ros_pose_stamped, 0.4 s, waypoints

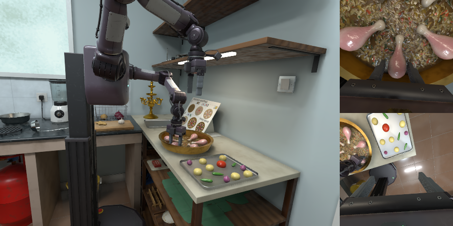R 421 -293 373, 0 0 -100, 0 -100 0, 110. L 414 -30 36, 0 0 -100, 68 -73 0, 54. Base. Camera 203 -962 410, 18 97 -19, 98 -17 5
right_pose: {position: {x: 0.4207, y: -0.2925, z: 0.3734}, orientation: {x: -1.000, y: 0.000, z: 0.001, w: 0.001}}
right_gripper: {position: 0.1100}
left_pose: {position: {x: 0.4143, y: -0.0304, z: 0.0360}, orientation: {x: -0.931, y: -0.364, z: -0.001, w: 0.001}}
left_gripper: {position: 0.0537}
base: {forward: 0.0000, left: 0.0000, turn_left: 0.000}

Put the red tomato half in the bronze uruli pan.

right_pose: {position: {x: 0.4206, y: -0.2927, z: 0.3734}, orientation: {x: -1.000, y: 0.000, z: 0.001, w: 0.001}}
left_pose: {position: {x: 0.4212, y: -0.0179, z: 0.0989}, orientation: {x: -0.928, y: -0.373, z: -0.001, w: 0.001}}
base: {forward: -0.0001, left: -0.0001, turn_left: 0.000}
